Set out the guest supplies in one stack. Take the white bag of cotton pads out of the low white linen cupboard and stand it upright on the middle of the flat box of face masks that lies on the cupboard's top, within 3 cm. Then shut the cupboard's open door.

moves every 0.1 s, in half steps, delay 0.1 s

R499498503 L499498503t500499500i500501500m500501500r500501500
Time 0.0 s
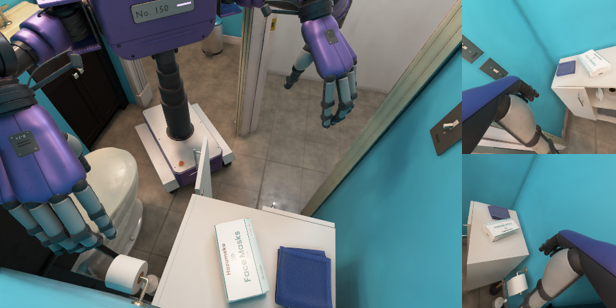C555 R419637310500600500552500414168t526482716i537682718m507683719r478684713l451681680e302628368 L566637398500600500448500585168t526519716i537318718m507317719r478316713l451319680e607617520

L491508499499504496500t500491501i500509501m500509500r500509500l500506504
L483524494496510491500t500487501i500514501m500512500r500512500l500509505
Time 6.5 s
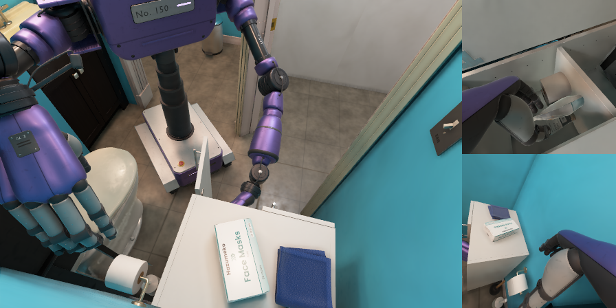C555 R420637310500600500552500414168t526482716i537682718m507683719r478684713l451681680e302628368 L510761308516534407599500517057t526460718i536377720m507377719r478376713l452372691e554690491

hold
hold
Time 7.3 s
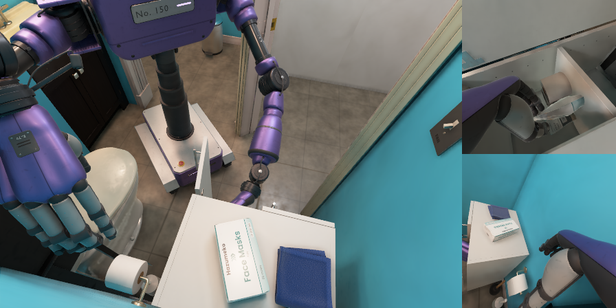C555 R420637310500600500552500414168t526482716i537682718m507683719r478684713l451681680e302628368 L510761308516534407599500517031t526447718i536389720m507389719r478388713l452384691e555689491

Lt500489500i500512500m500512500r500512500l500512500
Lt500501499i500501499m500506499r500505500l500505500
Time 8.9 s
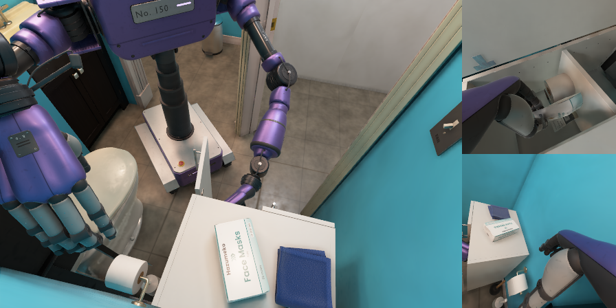C555 R419637310500600500552500414168t526482716i537682718m507683719r478684713l451681680e302628368 L512755318517534408598500518011t527436717i537398720m507401718r478405713l452401691e570685500

L516482584498504501500
L519480587t499489497i500511496m500503499r501503499l500501500
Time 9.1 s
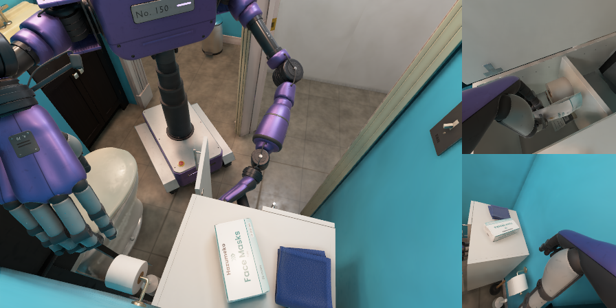C555 R420637310500600500552500414168t526482716i537682718m507683719r478684713l451681680e302628368 L514754326517534408598500518010t527436717i537398720m507401718r478405713l452401691e578684507

L521480593500504500500
L521478593500506500500
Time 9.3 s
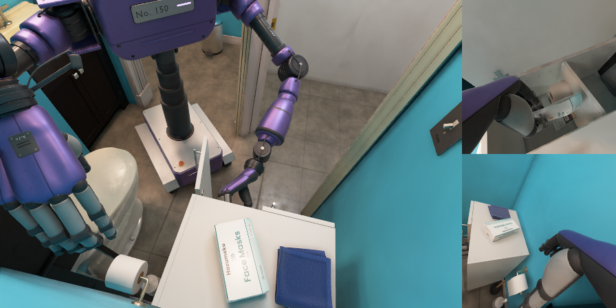C555 R420637310500600500552500414168t526482716i537682718m507683719r478684713l451681680e302628368 L516752336516534407599500517010t527436717i537399720m507402718r478406713l452402691e585682515

L521468593
L520456589
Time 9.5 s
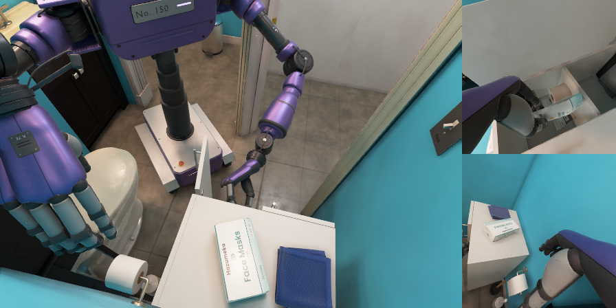C555 R420637310500600500552501414168t526482716i537682718m507683719r478684713l451681680e302628368 L518749347515534407599500516009t527437717i537399720m507403718r479406713l452402691e592680524

L516434573
L513414555500502500500
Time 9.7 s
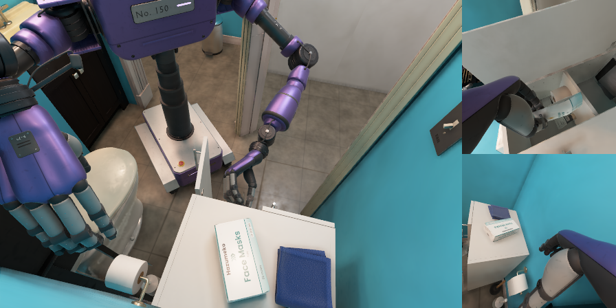C555 R420637310500600500552501414168t526482716i537682718m507683719r478684713l451681680e302628368 L520744356515534407599500515009t527437717i537399720m507403718r479406713l452402691e598675531

L508398531
L503388514
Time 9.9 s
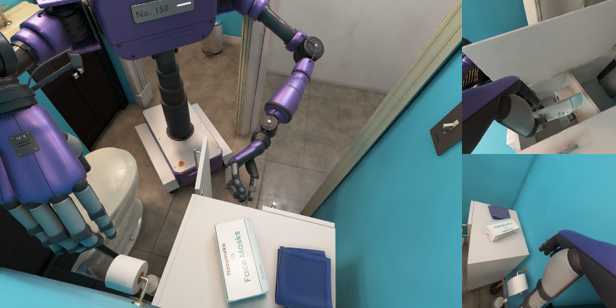C555 R420637310500600500552500414168t526482716i537682718m507683719r478684713l451681680e302628368 L522735361514533407599500515009t526437717i537399719m507403718r479406713l452402691e604665533

L501382502
L497382499
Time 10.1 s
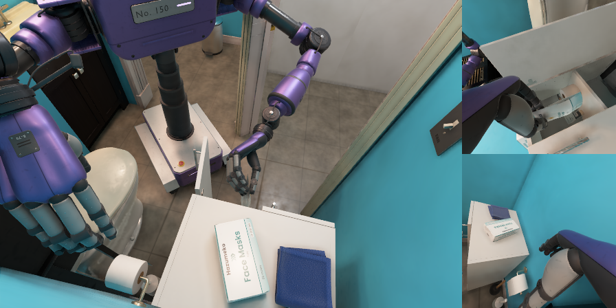C555 R420637310500600500552500414168t526482716i537682718m507683719r478684713l451681680e302628368 L522726362514533407599500515009t526437717i537399719m507403718r479406713l452402691e606659532

L499382498
L499380498
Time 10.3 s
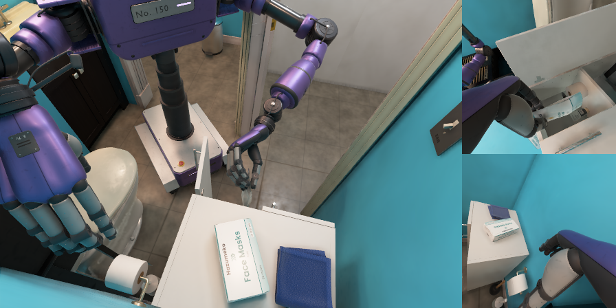C555 R419637310500600500552500414168t526482716i537682718m507683719r478684713l451681680e302628368 L522711362514533407599500515009t526436717i537399719m507403718r479406713l452402691e610641530

L499380498e503386475
L497380499
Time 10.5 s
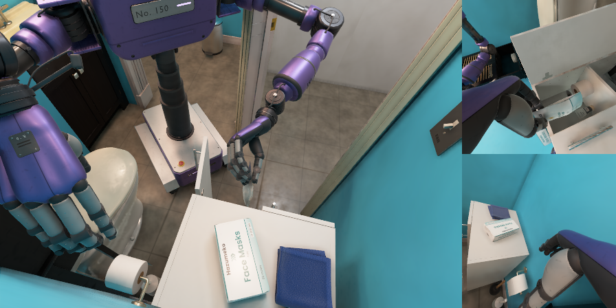C555 R420637310500600500552500414168t526482716i537682718m507683719r478684713l451681680e302628368 L522699362514534407599500515009t526436717i537399719m507403718r479406713l452402691e611628529

L497380499
L497380499
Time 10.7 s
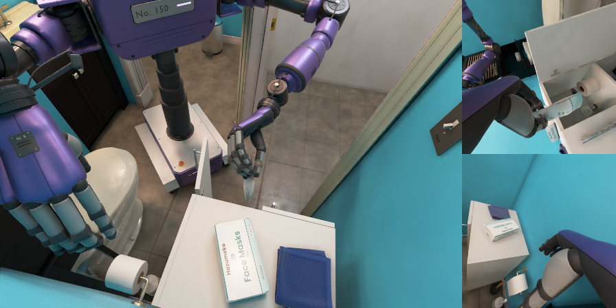C555 R420637310500600500552500414168t526482716i537682718m507683719r478684713l451681680e302628368 L522690362514534407599500515009t526436717i537399719m507403718r479406713l452402691e611622529

L497380499
L497380499
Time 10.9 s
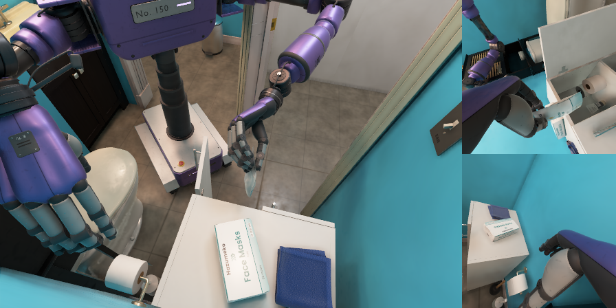C555 R420637310500600500552500414168t526482716i537682718m507683719r478684713l451681680e302628368 L522674362513534407599500514009t526436717i537399719m507403718r479406713l452402691e610605530

L496380495
L494382485
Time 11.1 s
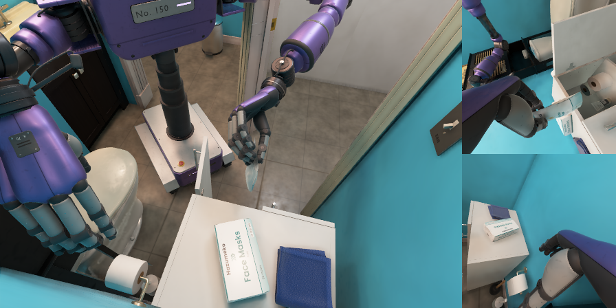C555 R420637310500600500552500414168t526482716i537682718m507683719r478684713l451681680e302628368 L522662362513534407599500514009t526436717i537399719m507403718r479406713l452402691e609593531

L491390467
L489400444
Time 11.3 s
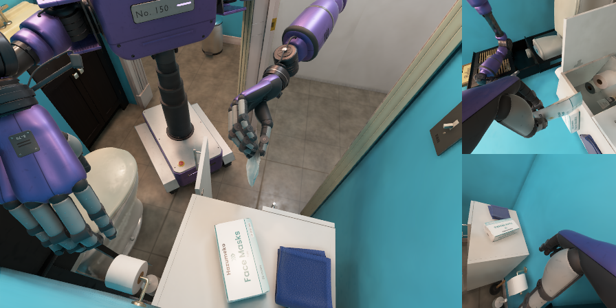C555 R420637310499600500552500414168t526482716i537682718m507683719r478684713l451681680e302628368 L522650360513534407599500514009t526436717i537399719m507403718r479406713l452402691e605583530

L484426420
L482450406
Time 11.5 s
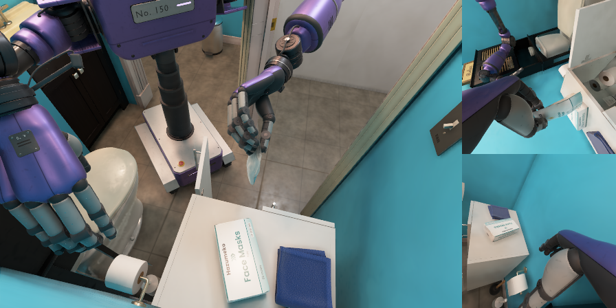C555 R420637310499600500552500414168t526482716i537682718m507683719r478684713l451681680e302628368 L521641353513534407599500514009t526436717i537399719m507403718r479406713l452402691e600575524

L479476399
L480490396
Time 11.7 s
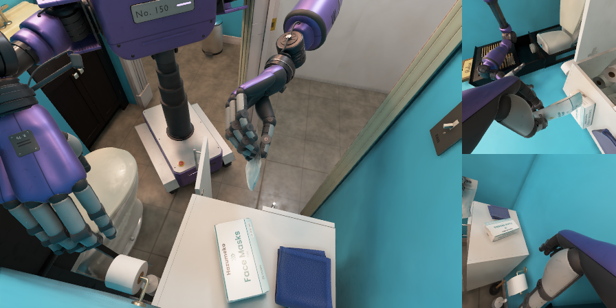C555 R419637310500600500552500414168t526482716i537682718m507683719r478684713l451681680e302628368 L519637342513536407599500514009t526436717i537399719m507403718r479406713l452402691e593572515

L478500395
L478502395
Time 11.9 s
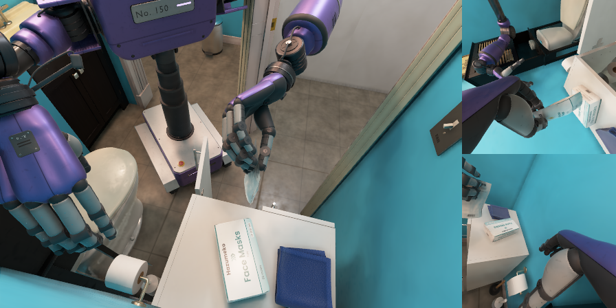C555 R419637310500600500552500414168t526482716i537682718m507683719r478684713l451681680e302628368 L517637330513536408599500514009t526436717i537399719m507403718r479406713l452402691e587573505

L479502397
L479502399
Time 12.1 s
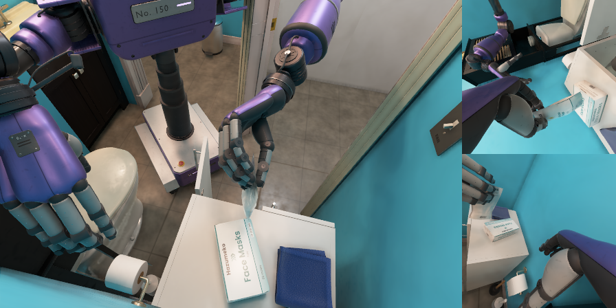C555 R419637310500600500552500414168t526482716i537682718m507683719r478684713l451681680e302628368 L515637318513536408599500514009t526436717i537399719m507403718r479406713l452402691e580576496

L481500402
L481502409
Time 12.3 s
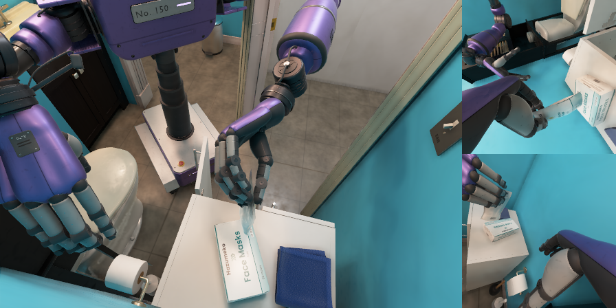C555 R420637310500600500552500414168t526482716i537682718m507683719r478684713l451681680e302628368 L513638307513536408599500514009t526436717i537399719m507403718r479406713l452402691e572579487

L485500429
L488500453
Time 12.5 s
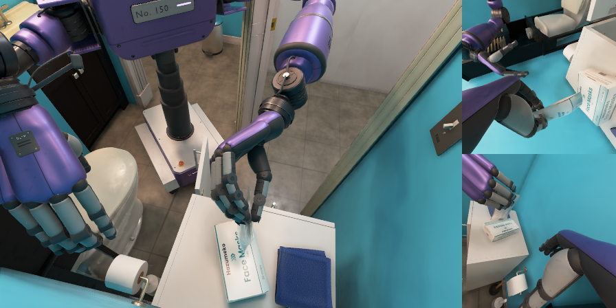C555 R419637310500600500552500414168t526482716i537682718m507683719r478684713l451681680e302628368 L511638299513536408599500514009t526436717i537399719m507403718r479406713l452402691e569580484

L493498481
L497498499
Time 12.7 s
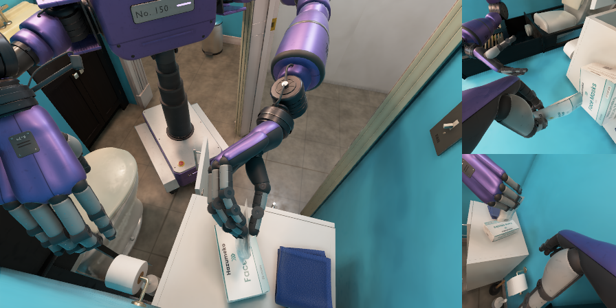C555 R419637309500600500552500414168t526482716i537682718m507683719r478684713l451681680e302628368 L510638293513536408599500514009t526436717i537399719m507403718r479406713l452402691e564583479

hold
L500498504
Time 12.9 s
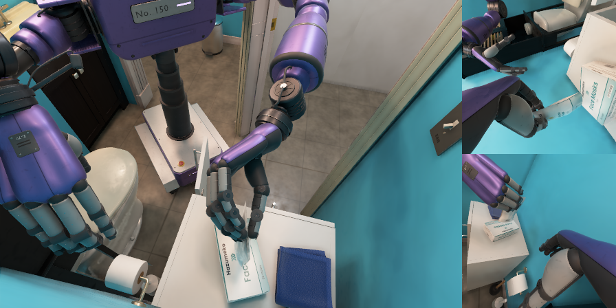C555 R420637310500600500552500414168t526482716i537682718m507683719r478684713l451681680e302628368 L510638292514535407599500515009t526436717i537399719m507403718r479406713l452402691e564584479

hold
hold
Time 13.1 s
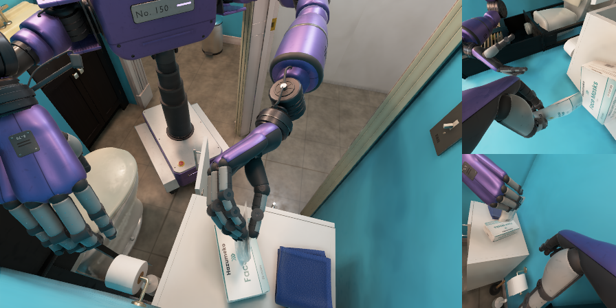C555 R420637310500600500552500414168t526482716i537682718m507683719r478684713l451681680e302628368 L510638292514534407599500514009t526436717i537399719m507403718r479406713l452402691e564585479

L499498503
L499500503
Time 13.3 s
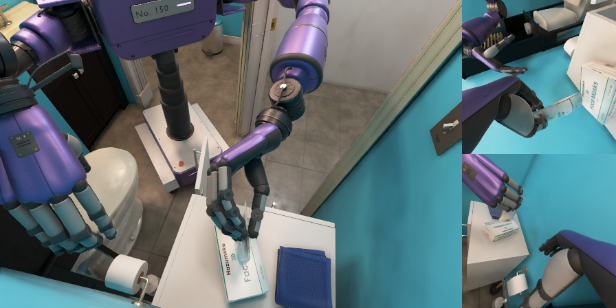C555 R420637310500600500552500414168t526482716i537682718m507683719r478684713l451681680e302628368 L510638292514534407599500514009t526436717i537399719m507403718r479406713l452402691e565585479

Lt501489497i499509497r500503498
L497498503
